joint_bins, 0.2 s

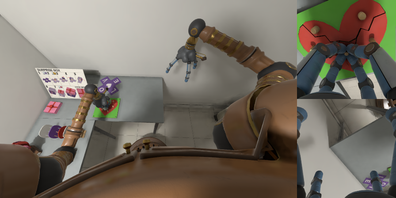R joints 67 79 -85 113 82 -99 -45, 611 -371 1129, 0 0 -100, 0 100 0, 195, tips 0 -110 179, 109 0 179, 0 109 179, -109 0 179. L joints 76 30 -91 107 31 -104 127, 562 302 831, 0 0 -100, 21 -98 0, 7, tips 0 14 179, 14 0 179, 0 -13 179, -13 0 179. Torso joints 460. Base. Camera 100 -14 1686, 47 -9 -88, -19 -98 0

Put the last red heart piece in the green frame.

128 128 128 128 128 128 128 255 128 128 128 128 128 128 128 128 128 128 128 128 128 128 128 128 128 128 128 14 128 134 130 135 128 130 128 121 131 119 128 132 128 128 128 128
